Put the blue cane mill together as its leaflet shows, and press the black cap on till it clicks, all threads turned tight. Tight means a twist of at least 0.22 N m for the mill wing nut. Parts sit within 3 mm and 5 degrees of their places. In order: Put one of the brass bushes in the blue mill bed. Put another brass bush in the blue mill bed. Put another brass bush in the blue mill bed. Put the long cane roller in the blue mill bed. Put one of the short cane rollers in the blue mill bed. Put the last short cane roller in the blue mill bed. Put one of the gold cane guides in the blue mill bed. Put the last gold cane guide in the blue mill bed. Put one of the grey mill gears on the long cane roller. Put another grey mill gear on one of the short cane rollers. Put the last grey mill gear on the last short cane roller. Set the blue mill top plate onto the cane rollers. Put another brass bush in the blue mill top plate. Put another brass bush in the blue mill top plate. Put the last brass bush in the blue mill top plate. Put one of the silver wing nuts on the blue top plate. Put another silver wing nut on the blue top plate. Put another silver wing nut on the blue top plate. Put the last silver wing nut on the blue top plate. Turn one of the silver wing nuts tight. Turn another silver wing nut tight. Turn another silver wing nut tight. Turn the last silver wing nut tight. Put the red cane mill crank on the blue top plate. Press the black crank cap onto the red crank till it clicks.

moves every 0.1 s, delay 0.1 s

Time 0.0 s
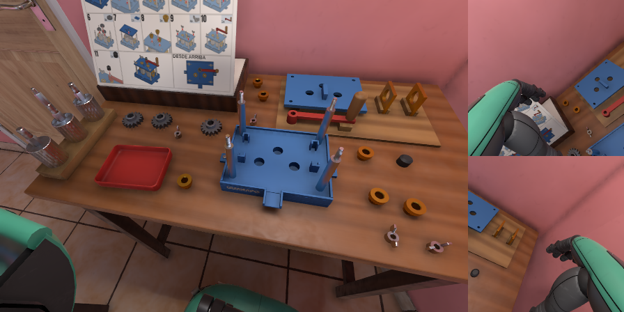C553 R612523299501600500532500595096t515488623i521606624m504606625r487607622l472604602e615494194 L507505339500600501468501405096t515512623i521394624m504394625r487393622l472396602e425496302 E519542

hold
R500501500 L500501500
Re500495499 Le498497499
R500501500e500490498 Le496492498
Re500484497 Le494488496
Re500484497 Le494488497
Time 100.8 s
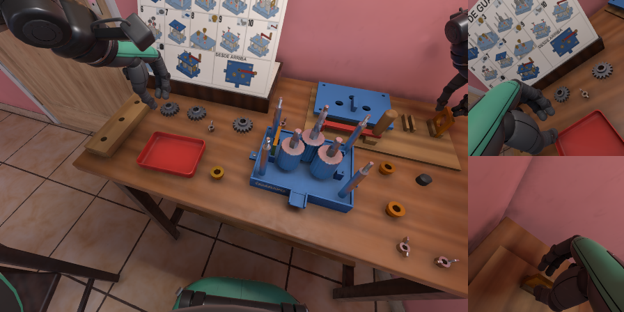C555 R639592350500600499594500467022t515528625i523565625m506565625r490540566l479539560e602531275 L460566333500600500472500404018t515470625i524437625m506436626r491459566l479461559e380520264 E506546

hold
Rt500504500i500498500m500497500
Rt500506500i500495500m500495500
Rt500506500m500495500
Rt500505500i500495500m500495500
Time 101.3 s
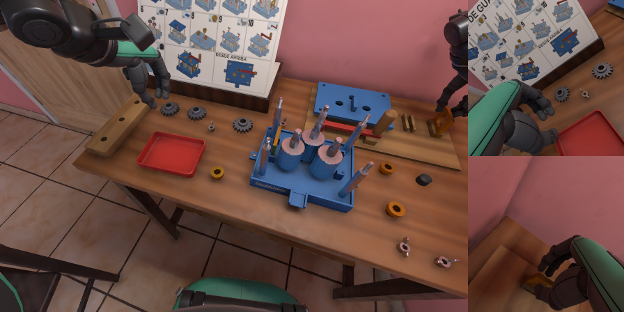C555 R639592350500600499594500467016t515532625i523563625m506562625r490540566l479539560e602531275 L460566333500600500472500404018t515470625i524437625m506436626r491459566l479461559e380520264 E506546

Rt500505500i500495500m500495500
Rt500505500i500495500m500495500
Ri500495500m500499500
Rt500504498i500498499m500498498
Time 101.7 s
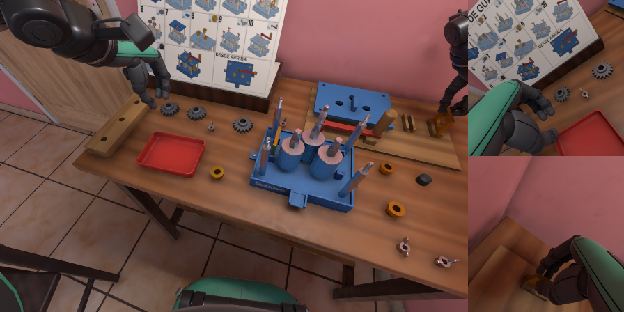C555 R639592350500600499594500467006t515536625i524557626m506557626r490540566l479539560e602531275 L460566333500600500472500404018t515470625i524437625m506436626r491459566l479461559e380520264 E506546

Rt501511496i499496498m500495497r500500498l500500498
Rt501517493i498493496m500492496r500500497
Rt502518493i498492497m499491496r500500497l501500497
R500499500r500500497
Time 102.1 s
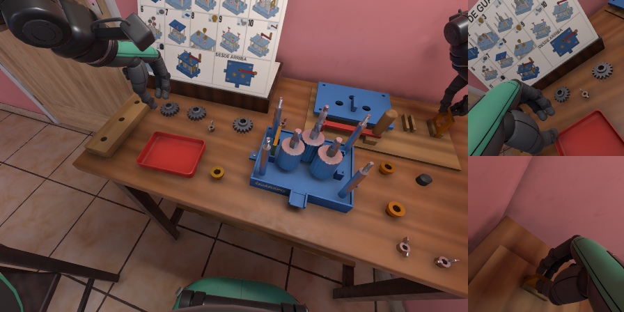C555 R639593350500600499594500467004t515538624i524556625m507557625r490540564l478539558e602531275 L460566333500600500472500404018t515470625i524437625m506436626r491459566l479461559e380520264 E506546

Rr500500497l501501497
Rt502516494r500500497
Rr500500497l500500498
R500498500r500501497l500500498
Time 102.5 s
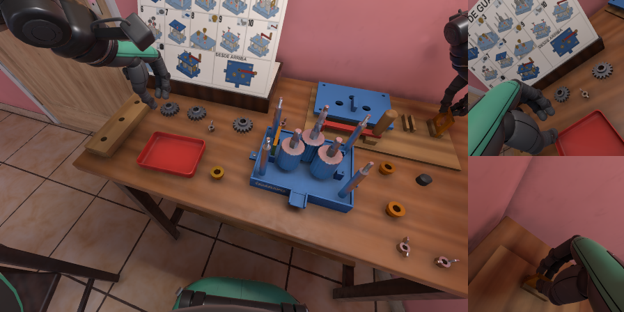C555 R639593350500600499594500467003t515538624i523557625m506556625r490540561l479540555e602531275 L460566333500600500472500404018t515470625i524437625m506436626r491459566l479461559e380520264 E506546

R500491500
R499481500r500501498l500501498
R495472497501500501500
R490465494501500502500
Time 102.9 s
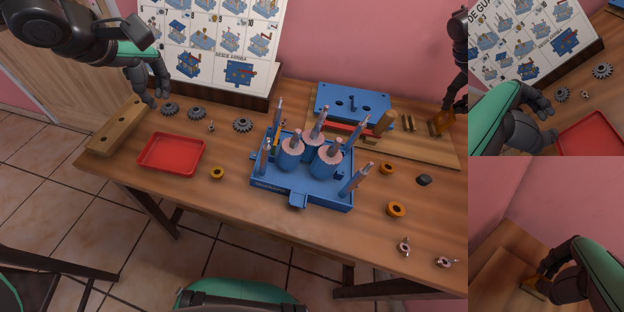C555 R639591350500600499594500467003t515538624i523556625m506557625r490541558l479540553e602530274 L460566333500600500472500404018t515470625i524437625m506436626r491459566l479461559e380520264 E506546

R482462489502500504500r500501499l500501499
R474461486502499506500
R468464483503498506500
R464467481503498507500e516486479
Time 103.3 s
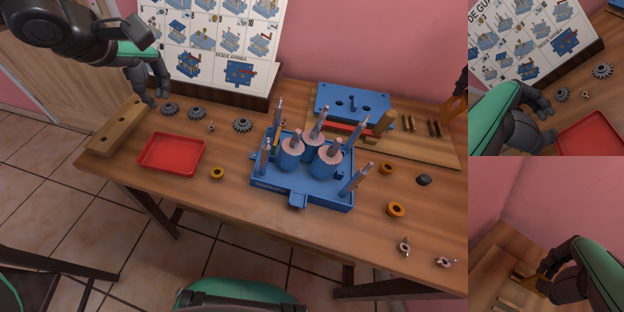C555 R632575347495600502594505468003t515538624i523556625m506556625r490542556l478542551e609524268 L460566333500600500472500404018t515470625i524437625m506436626r491459566l479461559e380520264 E506546

R461471479502499507500e513487480
R459474478502499507500
R458477478502499507500
R457479478502498508500e507493488
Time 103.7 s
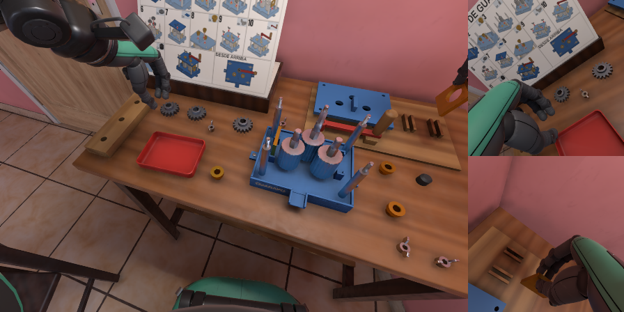C555 R619564340488599507594513470003t515538624i523556625m506556625r490542556l478542551e615519260 L460566333500600500472500404018t515470625i524437625m506436626r491459566l479461559e380520264 E506546

R456481478502498508500e505486487 Le500500499
R456484477502498508500e504483488 Le500500499
R455486477502499508500e502483489
R455489477502499508500e502487490
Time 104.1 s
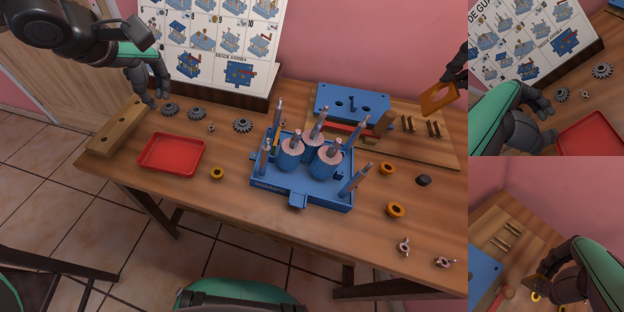C555 R599556331477597511593525473003t515538624i523556625m506556625r490542556l478542551e617515254 L460566333500600500472500404018t515470625i524437625m506436626r491459566l479461559e380520264 E506546

R455491477502498508500 Le501497499
R454494477502498509500
R454501477502498510500
R458510478502498510500
